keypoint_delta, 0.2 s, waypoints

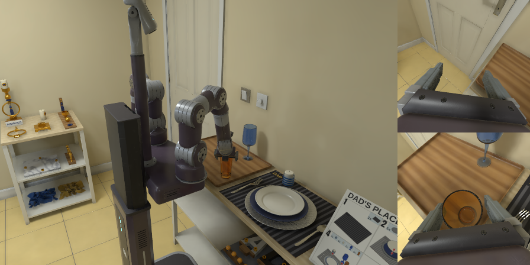R 151 753 1381, 13 71 69, 98 0 -19, 93. L -265 728 1707, 39 51 77, 90 -3 -43, 94. Base. Camera 1674, 0 40 92, 100 0 0

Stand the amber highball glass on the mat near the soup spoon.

R500510503501501501501501501 L500500500500501500500500500 B500500500
